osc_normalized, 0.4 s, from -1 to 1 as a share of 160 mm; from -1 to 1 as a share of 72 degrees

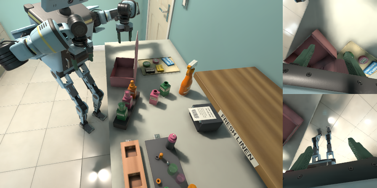R 441 -200 256, -14 1 -99, 0 -100 -1, 92. L 379 227 200, 6 -9 -99, 39 92 -6, 77. Base. Camera 1061 -605 735, -36 59 -72, 83 56 4

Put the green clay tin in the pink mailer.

[0.097, -0.157, 0.004, 0.001, -0.086, 0.002, 0.45, 0.353, 0.466, -0.305, -0.033, -0.062, -0.280, -0.40, 0.000, 0.000, 0.000]
